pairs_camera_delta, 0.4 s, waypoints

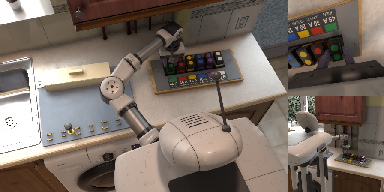R 124 -155 1463, 2 51 86, -99 16 -7, 40. Base. Camera 1252, -1 -51 -86

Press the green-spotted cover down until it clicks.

position x=+0 y=-9 z=-15 rotation rx=+0.2 ry=-0.1 rz=+0.1 grip=-5
